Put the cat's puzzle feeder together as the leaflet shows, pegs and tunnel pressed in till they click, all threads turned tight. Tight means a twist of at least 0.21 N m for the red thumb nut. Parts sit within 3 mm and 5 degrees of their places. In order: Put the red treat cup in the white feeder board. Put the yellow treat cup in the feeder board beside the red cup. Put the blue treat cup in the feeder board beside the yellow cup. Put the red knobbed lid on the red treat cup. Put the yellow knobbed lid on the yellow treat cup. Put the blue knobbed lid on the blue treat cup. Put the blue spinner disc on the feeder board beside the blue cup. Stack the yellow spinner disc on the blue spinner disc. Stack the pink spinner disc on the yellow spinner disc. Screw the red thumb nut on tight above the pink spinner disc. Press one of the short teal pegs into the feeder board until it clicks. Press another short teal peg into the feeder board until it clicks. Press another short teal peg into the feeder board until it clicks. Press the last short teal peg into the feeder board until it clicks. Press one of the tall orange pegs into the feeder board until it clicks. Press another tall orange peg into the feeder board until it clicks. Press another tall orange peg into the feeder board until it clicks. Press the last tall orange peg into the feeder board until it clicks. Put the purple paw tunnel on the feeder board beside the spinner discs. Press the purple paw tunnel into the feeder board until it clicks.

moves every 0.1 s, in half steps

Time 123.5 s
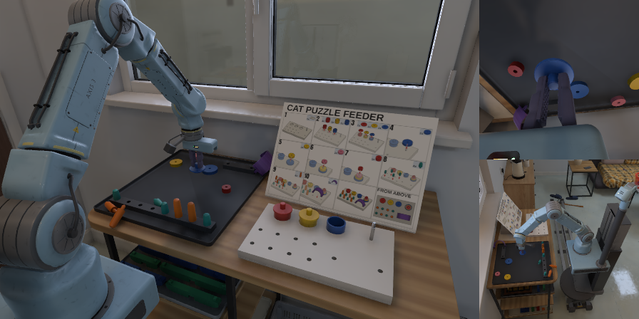C526 R465610466501600500409500542013e432503417

R587480444
R585484445
R588486442
R587490444
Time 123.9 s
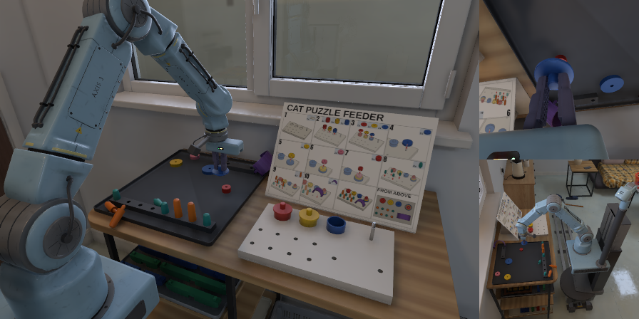C526 R484607453500600500409500542013e443500410

R587494444501500498500
R587498444e544502480
R587498444
R587500444
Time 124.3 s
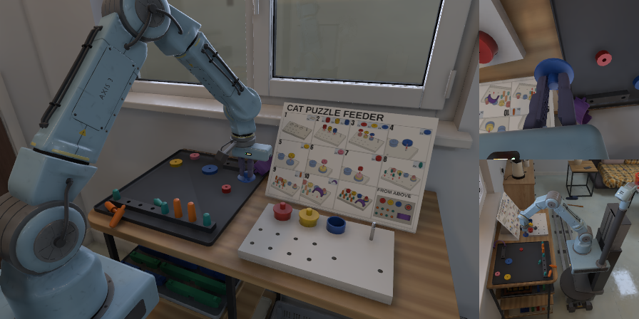C526 R503606441501600500409501542013e454500404

R588500442
R588500442
R585502443
R587500444
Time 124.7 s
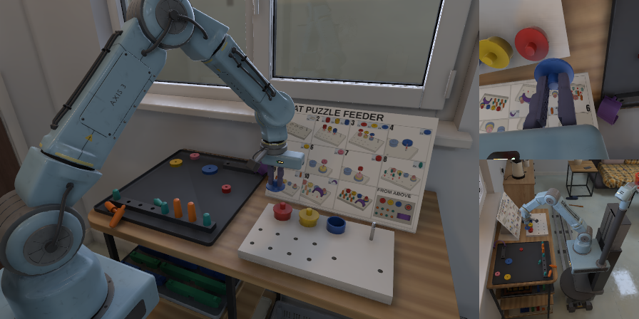C526 R520606429501600500409501542013e466503399

R589500444
R590502442
R585502443
R585500443
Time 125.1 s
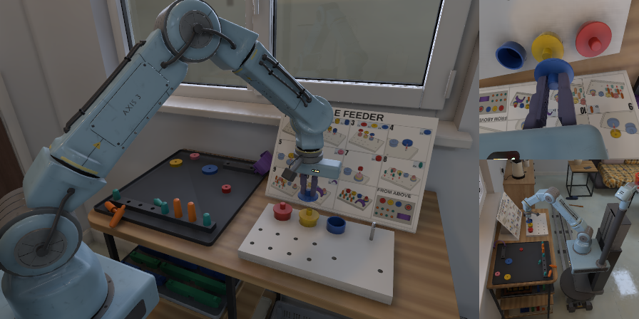C526 R540606417501600500409501542013e478508392

R585504445
R569518455
R550532468
R526536483
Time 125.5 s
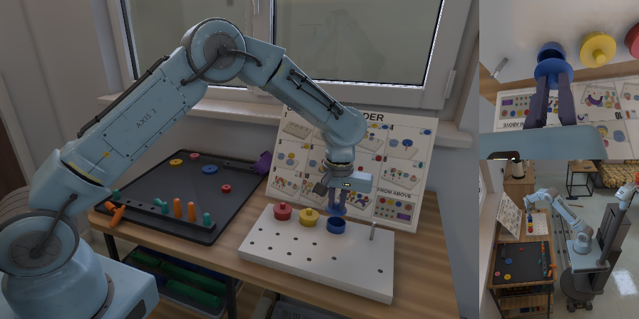C526 R556611406501600500409501542013e489516387

R508532494
R501518498
R500506500
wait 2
R500502500
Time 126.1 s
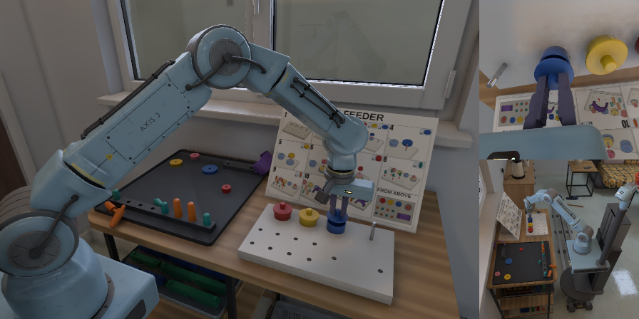C526 R557615406501600500409501542013e491518387

R498506499
R497510501
R499512502
R500512500
